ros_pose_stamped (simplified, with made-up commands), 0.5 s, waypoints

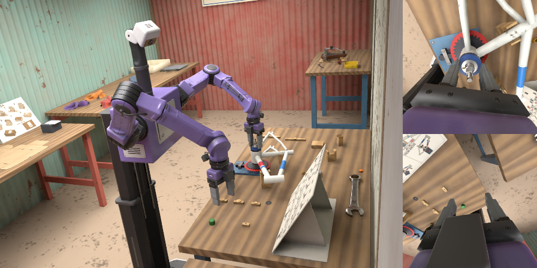R 470 -280 222, 0 0 -100, -39 -92 0, 69. L 420 361 145, 0 0 -100, 92 -40 0, 46. Base. Camera 929 -1399 933, -39 85 -35, 92 37 -13
right_pose: {position: {x: 0.4703, y: -0.2804, z: 0.2216}, orientation: {x: 0.980, y: -0.198, z: 0.003, w: 0.002}}
right_gripper: {position: 0.0694}
left_pose: {position: {x: 0.4198, y: 0.3615, z: 0.1454}, orientation: {x: -0.836, y: -0.548, z: -0.003, w: 0.000}}
left_gripper: {position: 0.0458}
base: {forward: 0.0000, left: 0.0000, turn_left: 0.000}

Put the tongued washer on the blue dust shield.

right_pose: {position: {x: 0.4702, y: -0.2803, z: 0.2437}, orientation: {x: 0.980, y: -0.198, z: 0.002, w: 0.002}}
left_pose: {position: {x: 0.4193, y: 0.3620, z: 0.1663}, orientation: {x: -0.836, y: -0.548, z: -0.003, w: 0.000}}
left_gripper: {position: 0.0465}
